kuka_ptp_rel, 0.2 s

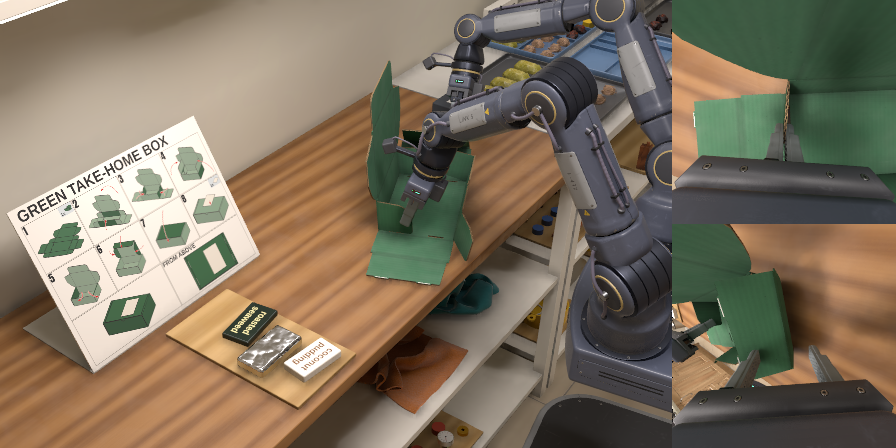R joints 8 35 2 73 10 77 -16, 535 -205 99, -7 52 -85, 10 -85 -52, 70. L joints -31 35 -13 98 -29 42 45, 520 85 48, 30 3 -95, 11 -99 0, 2. Torso joints 392. Base. Camera -60 1496 1065, 39 -73 -56, -89 -46 -1

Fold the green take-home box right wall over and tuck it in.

R: PTP_REL {A1 0.37, A2 0.76, A3 1.49, A4 2.79, A5 3.12, A6 -3.15, A7 -0.43}
R: GRIP(59.7)
L: PTP_REL {A1 -2.07, A2 -0.30, A3 -1.97, A4 2.36, A5 -2.49, A6 -3.37, A7 3.24}
L: GRIP(0.0)
